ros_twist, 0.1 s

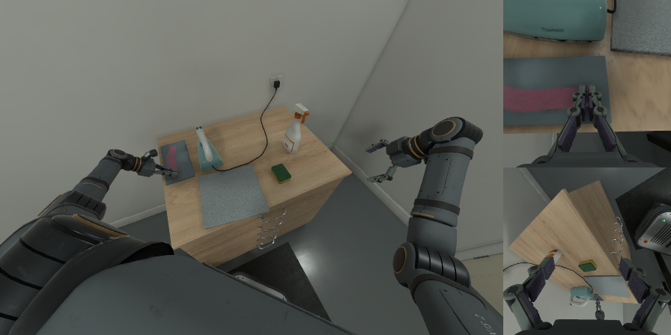R 634 -229 219, 20 36 -91, -95 -15 -27, 106. L 440 565 30, 47 -48 -74, -71 -70 0, 2. Camera 125 29 693, 58 22 -79, 36 -93 0

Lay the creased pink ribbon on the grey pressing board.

right_twist: {linear: {x: 0.000, y: 0.000, z: 0.000}, angular: {x: 0.00, y: 0.00, z: 0.00}}
right_gripper: {position: 0.106}
left_twist: {linear: {x: 0.007, y: -0.075, z: 0.071}, angular: {x: -0.08, y: -0.03, z: -0.09}}
left_gripper: {position: 0.005}
